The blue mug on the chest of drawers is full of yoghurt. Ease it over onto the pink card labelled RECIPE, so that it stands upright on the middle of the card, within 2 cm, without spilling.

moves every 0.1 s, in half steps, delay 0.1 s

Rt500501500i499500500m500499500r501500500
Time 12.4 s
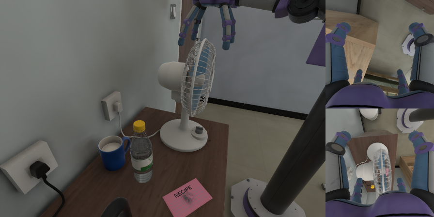C531 R542521413500600500532500405195t500390679i609500679m500609679r391500679 L609598226500600500430500571195t500610679i610500679m500390679r390500679

R500496504500498498500t500512500i488500500m500488500r512500500
R497492510500492496500
R493490518502484492500t500510499i489500499m500489499r511500499
R491494526505478486500t500506499i490500499m500490499r510500499
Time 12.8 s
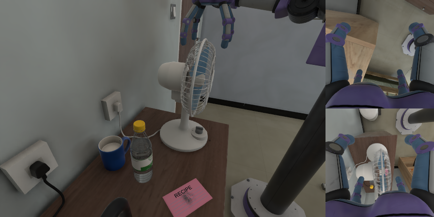C531 R541520415503600501537499407174t500403679i597500679m500597679r403500679 L609598226500600500430500571195t500610679i610500679m500390679r390500679

R488502531505474484500t500505500i489500500m500489500r511500500
R486512533505472482500t500506500i488500500m500488500r512500500
R482520535503470480500t500507500i487500500m500487500r513500500
R482520537505470482500t500508500i488500500m500488500r512500500
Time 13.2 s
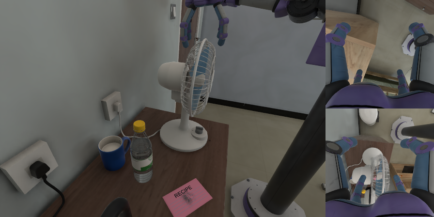C531 R539522422515599506555496417152t500411679i582500679m500582679r418500679 L609598226500600500430500571195t500610679i610500679m500390679r390500679

R480522537503472484500t500508500i489500500m500489500r511500500
R476524539503472486500t500509500i495500500m500495500r505500500
R474528539501472486500t500509500i496500500m500496500r504500500
R474530539501472486500t500510500
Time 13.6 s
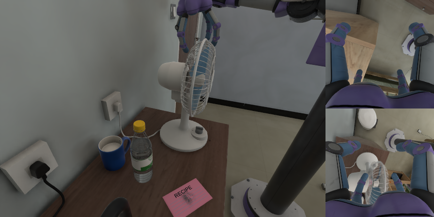C531 R534526429525596511570490430132t500422679i573500679m500573679r427500679 L609598226500600500430500571195t500610679i610500679m500390679r390500679

R470534540499474486500t500506500i485500499m500485499r515500499
R464540540495472488500i499500500m500499500r501500500
R458556540491472487500t500501500i503500500m500503500r497500500
R454572537487472489500
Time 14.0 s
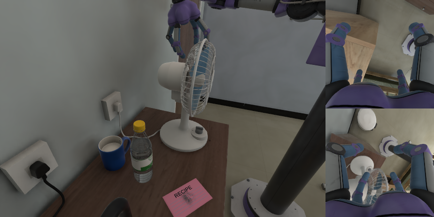C531 R527535438533594513581479446121t500428679i569500679m500569679r431500679 L609598226500600500430500571195t500610679i610500679m500390679r390500679

R456576528484476493500
R465572514484482497500
R484564499488492497500
R505556486492502496500
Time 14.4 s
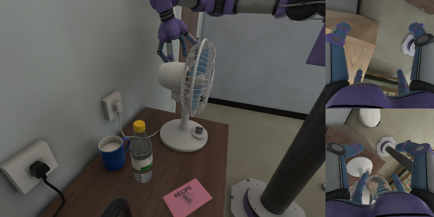C531 R520550441536593507586470459124t500428679i572500679m500572679r428500679 L609598226500600500430500571195t500610679i610500679m500390679r390500679

R517548481494508492500
R523546477495512490500
R517534483494510494500
R506516492
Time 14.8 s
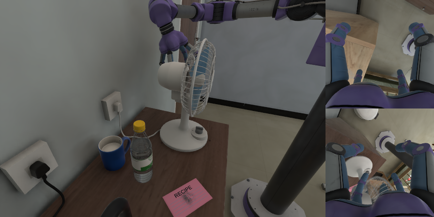C531 R524560437543591501581462455124t500428679i572500679m500572679r428500679 L609598226500600500430500571195t500610679i610500679m500390679r390500679

hold
R500500500500500500500
R500500500
hold
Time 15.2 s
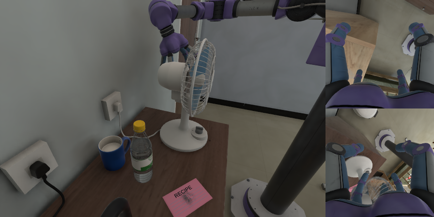C531 R525560437543591501581462455124t500428679i572500679m500572679r428500679 L609598226500600500430500571195t500610679i610500679m500390679r390500679

hold
R506514492496500496500
R513532483490500493500
R505554474482498497500
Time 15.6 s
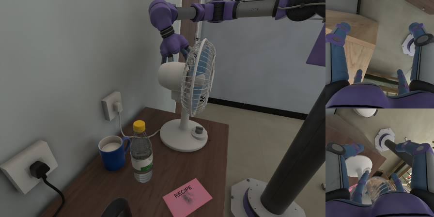C531 R526563435545589498580459456124t500428679i572500679m500572679r428500679 L609598226500600500430500571195t500610679i610500679m500390679r390500679

R494566468474494501500
R482572461468494506500
R475572454463496510500
R471568452461498512500
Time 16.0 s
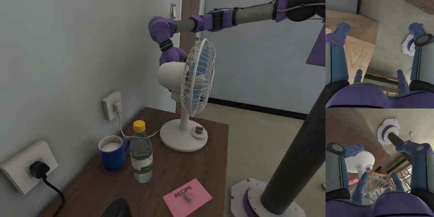C531 R523577427543588481583453469124t500428679i572500679m500572679r428500679 L609598226500600500430500571195t500610679i610500679m500390679r390500679

R467564452461500512500
R465558450461504512500
R467552448461506512500
R471548446461508510500
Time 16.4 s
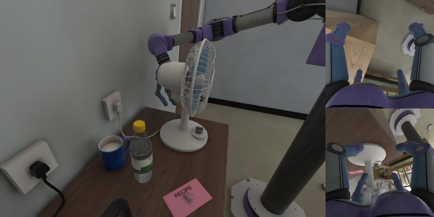C531 R517589416537582456586452482124t500428679i572500679m500572679r428500679 L609598226500600500430500571195t500610679i610500679m500390679r390500679

R473544446464508506500
R481536453472508502500
R490526463480506501500
R497514480
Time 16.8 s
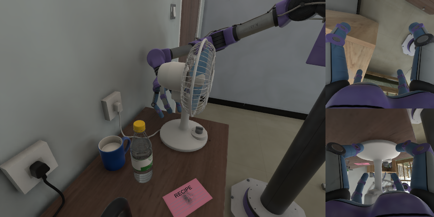C531 R514597406533572439586450488124t500428679i572500679m500572679r428500679 L609598226500600500430500571195t500610679i610500679m500390679r390500679

hold
hold
hold
R500508500498500500500
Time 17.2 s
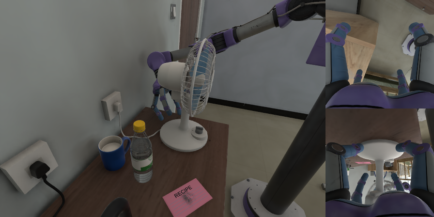C531 R513597405532571438586450488124t500428679i572500679m500572679r428500679 L609598226500600500430500571195t500610679i610500679m500390679r390500679

R500516498
R502522496
R502522492
R507518486
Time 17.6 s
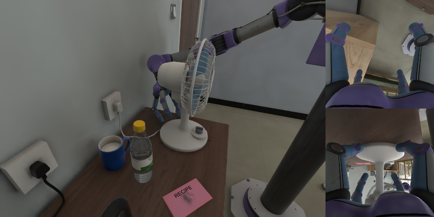C531 R514601404533570437586450489124t500428679i572500679m500572679r428500679 L609598226500600500430500571195t500610679i610500679m500390679r390500679

R509512482
R511504479
R511500477
R513500475
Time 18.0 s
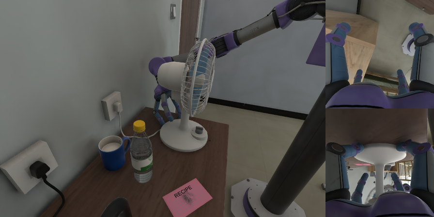C531 R515602401532571438586450488125t500427679i575499678m500572679r428500679 L609598227500600500430500572195t500610679i610500679m500390679r390500679

R514500473i496502501
Rt500505500i493502501m500495500r505500500 L500500500
R511502483t500508500i489502501m500491500r509500500
hold
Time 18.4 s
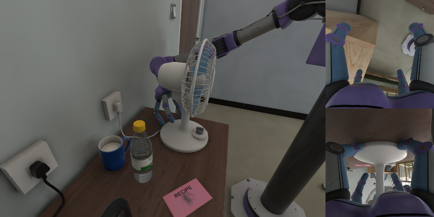C531 R516602399532573439586451487123t500425678i577498678m500568679r432500679 L609598227500600500430500571195t500610679i610500679m500390679r390500679

R509502486
L500502498
hold
hold
